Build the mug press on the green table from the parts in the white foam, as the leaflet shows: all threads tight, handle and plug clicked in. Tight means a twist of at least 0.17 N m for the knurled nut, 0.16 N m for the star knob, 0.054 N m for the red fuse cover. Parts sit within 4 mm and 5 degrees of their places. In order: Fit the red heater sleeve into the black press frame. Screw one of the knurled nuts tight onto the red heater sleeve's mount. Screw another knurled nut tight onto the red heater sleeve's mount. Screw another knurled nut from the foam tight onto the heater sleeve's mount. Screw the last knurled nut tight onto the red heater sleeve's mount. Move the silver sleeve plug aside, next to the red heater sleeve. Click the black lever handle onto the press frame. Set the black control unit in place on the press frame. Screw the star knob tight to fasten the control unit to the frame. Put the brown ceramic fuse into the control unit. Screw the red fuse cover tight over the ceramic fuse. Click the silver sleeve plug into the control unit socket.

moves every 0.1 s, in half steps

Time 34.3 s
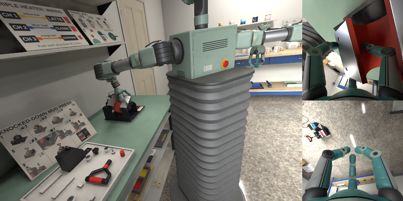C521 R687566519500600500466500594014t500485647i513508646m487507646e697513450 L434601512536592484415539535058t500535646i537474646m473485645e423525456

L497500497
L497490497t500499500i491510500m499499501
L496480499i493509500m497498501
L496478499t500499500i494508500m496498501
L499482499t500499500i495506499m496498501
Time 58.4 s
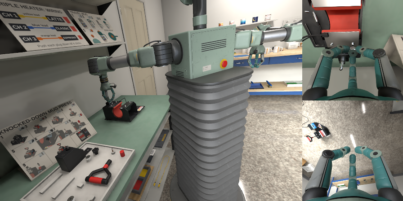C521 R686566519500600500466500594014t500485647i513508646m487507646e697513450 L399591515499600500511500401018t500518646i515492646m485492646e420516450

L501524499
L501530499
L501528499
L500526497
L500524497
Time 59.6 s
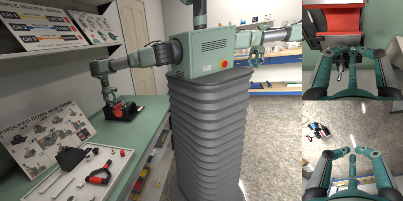C521 R686566519500600500466500594014t500485647i513508646m487507646e697513450 L399598515499600500511500401018t500518646i515492645m485492645e420520451

L500502497500594500500
L500502497500630500500
L500502497500642500500
L500502497500644500500
L499502499500646500500i488511493e502486510
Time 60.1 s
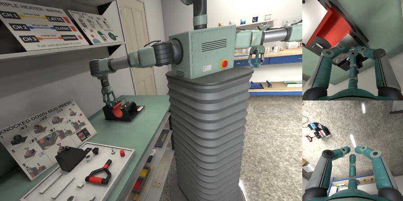C521 R687566519500600500466500594014t500485647i513508646m487507646e697513450 L399598515500600501435500424018t500518646i514491645m484493646e420519451

L499502499500646500500
L499502499500646500500
L499502499499646501500
L500502500499646501500
L500502500500648500500
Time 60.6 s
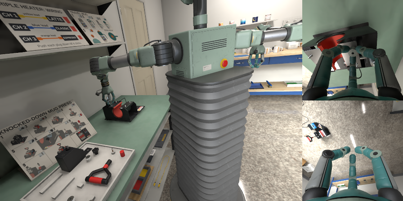C521 R687566519500600500466500594014t500485647i513508646m487507646e697513450 L399598515500600500402500519018t500518646i515492646m485492645e421516452

L500502500500648500500
L500502500500646500500
L500502500500646500500
L500502500500646500500
L500502503500648500500
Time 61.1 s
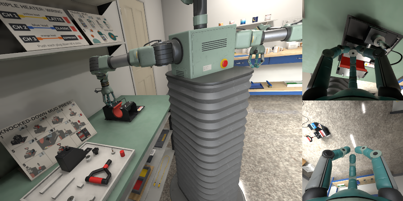C521 R686566519500600500466500594014t500485647i513508646m487507646e697513450 L399598515500600501457500590018t500518646i514492646m485493645e421515452

L501502501499648501500
L501502501500648500500
L501502501500648500500
L501502501500648500500i488512492
L503502500500646500500
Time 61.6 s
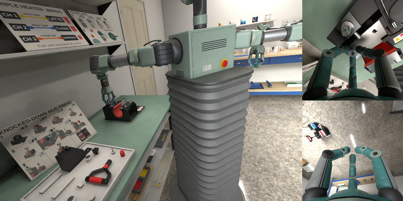C521 R686566519500600500466500594014t500485647i513508646m487507646e697513450 L399598515500600500566500575018t500517646i514491646m485492646e421514453

L503502500500646500500
L503502500500646500500
L503502500500648500500
L503502500500648500500
L503502500500640500500
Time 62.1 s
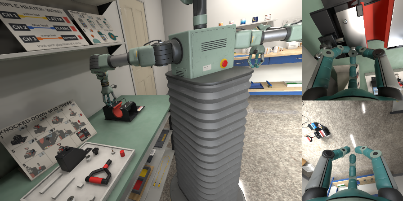C521 R686566519500600500466500594014t500485647i513508646m487507646e697513450 L399598515500600500598500479018t500517646i514492646m484492646e421513453

L501502499500600500500
hold
Li490512492
hold
hold
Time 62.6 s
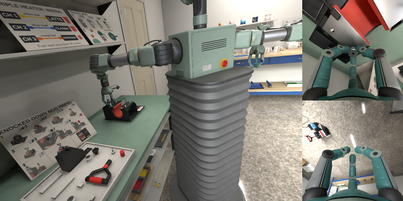C521 R686566519500600500466500594014t500485647i513508646m487507646e697513450 L399598516500600500580501440018t500518646i514492645m484492646e421513454

hold
Lt500493497i494506497m508505496
L501502499500490500500t500500501i499500500m500501500
L501502499499450499500t500502500i501499500m499499500
L503502497499404499500t500503500i502499500m498499500e502500507
L503502497500372500500t500503499i503498500m497499500
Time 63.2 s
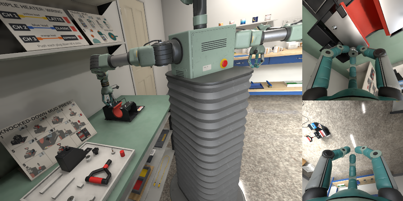C521 R686566519500600500466500594014t500485647i513508646m487507646e697513450 L399599515500600500592500460022t500520646i516491646m482491646e421513454

L501498499500358500500t500503500i503498500m497499500
L500496497500354500500t500502500
L497494497501352501500i502497500
L494496497500352500500i502495500
L497500497500352500500i502497500
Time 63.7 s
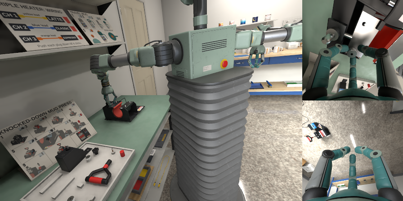C521 R687566519500600500466500594014t500485647i513508646m487507646e697513450 L400599516500600500580500559029t500523646i519490645m480490646e421514454

L497498497500352500500t500501500i502498501m499499500
L500498497500352500500m499498500
L503496497501354499500t500502500
L503496497500354500500i501499500
L500496497500354500500
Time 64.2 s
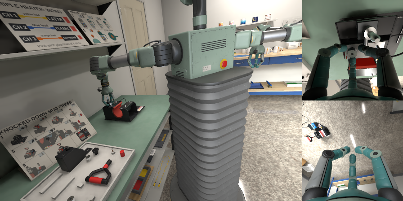C521 R686566519500600500466500594014t500485647i513508646m487507646e697513450 L399599515500600500497500600032t500524646i521488646m479488646e421515453

L500498497500352500500i501500500e500504506
L500498497500352500500
L484498491500348500500t500502501
L477500493501348499500
L491504498501350496500
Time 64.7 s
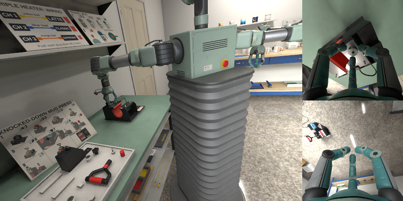C521 R687566519500600500466500594014t500485647i513508646m487507646e698513450 L400598515499600500411499546034t500525646i522488646m479488646e421517452

L499500499501352499500
L504496498500352500500
L507494498500354500500
L504494498500354500500
L503496497500352500500e500504506
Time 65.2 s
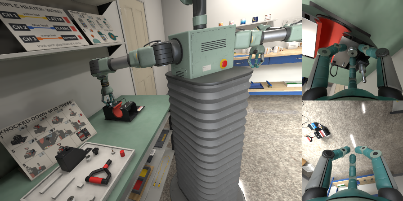C521 R687566519500600500466500594014t500485647i513508646m487507646e697513450 L399599515500600500424500435034t500525647i522488646m479488646e420518452

L500500497500352500500
L499498499500352500500
L488498495500358500500m495502501
L493500499501400499500m495501501
L497500497501446499500m498500501
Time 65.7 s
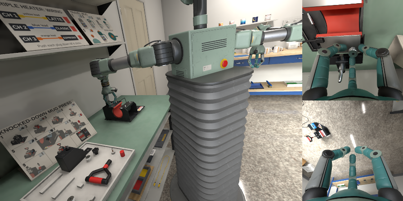C521 R686566519500600500466500594014t500485647i513508646m487507646e697513450 L399599516500600500514500401034t500525647i522488646m479487646e421520451

hold
L503496497
hold
hold
L501498499500502500500t500491500i493504500m508504500
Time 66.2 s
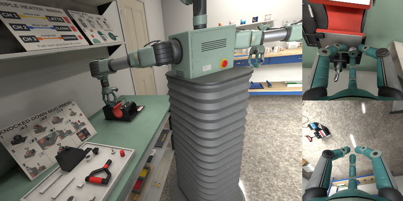C521 R687566519500600500466500594014t500485647i513508646m487507646e697513450 L399599515500600500522500403035t500525647i522488646m478487647e420520451

L500498497500512500500t500487500i490505500m511506500
L500498497500552500500i490506500
L500496497500596500500t500497498i497502498m504503497
L500498500500630500500t500493495i492505495m510506493
L500498500500644500500t500489493i488507492m514508490
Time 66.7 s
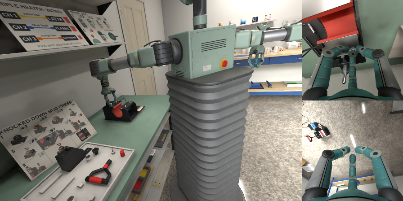C521 R686566519500600500466500594014t500485647i513508646m487507646e697513450 L399599515500600500478500402020t500518647i515491646m484491647e421519451

L500496500500648500500t500488493i487509491m516509490
L500496500501648501500t500487493i487509491
L500494500501648501500
L501494499501650501500i487509492
L501494499500650500500t500488494
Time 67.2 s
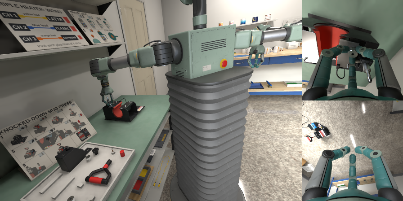C521 R686566519500600500466500594014t500485647i513508646m487507646e697513450 L399599515500600500404500473018t500517646i515491645m486491646e421518452

L500494500500650500500
L500494500500648500500
L500494500501648501500e502484507
L500494500501650501500m513510492
L500494500501650501500
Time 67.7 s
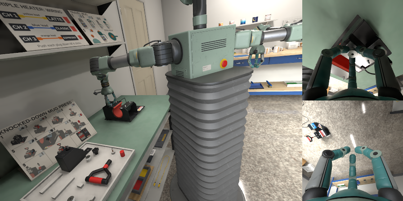C521 R686566519500600500466500594014t500485647i513508646m487507646e697513450 L399599515500600500423500564018t500517646i515491645m486491646e421516453

L500494500500650500500
L503494503500650500500i490509494m516508491
L501494501499650501500
L503494500500650500500i489511492
L503494500500650500500
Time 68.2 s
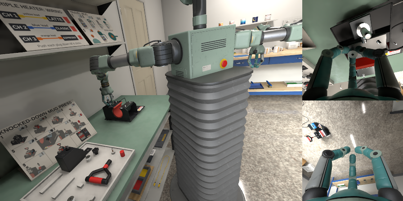C521 R686566519500600500466500594014t500485647i513508646m487507646e697513450 L399599515500600500532500595018t500517646i514490645m485491646e421515453

L503494500500650500500
L503494500500650500500
L503494500500650500500
L501494499500648500500
L501494499500648500500
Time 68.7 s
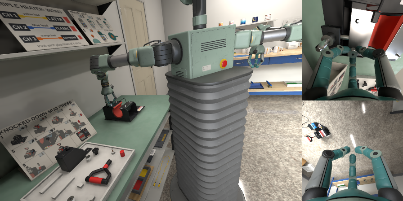C521 R686566519500600500466500594014t500485647i513508646m487507646e697513450 L399599515500600500599500516018t500517646i514491645m485491646e421514454

L501494499500648500500
L503494500500642500500i489512492m514509492
L503494500500602500500
L503494497500556500500
hold
